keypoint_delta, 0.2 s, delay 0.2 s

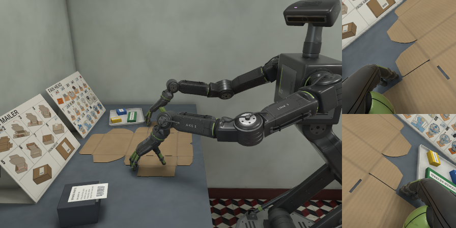R -80 583 1370, 11 99 -6, -99 12 4, 96, tips 15 -12 123, 21 106 124, 3 109 125, -13 107 122, -28 105 102. L -99 583 945, 12 99 6, 99 -12 -4, 96, tips 15 12 123, 21 -106 124, 4 -111 124, -13 -107 122, -28 -105 102. Base. Camera 605, -1 36 93, 100 2 0

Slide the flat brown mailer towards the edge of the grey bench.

R502504499505497500505501499t500501501i500500500m502492501r500500500l500500500 L503503501505497500506502502t500499500i500500500m503513503l500500500 B446500500
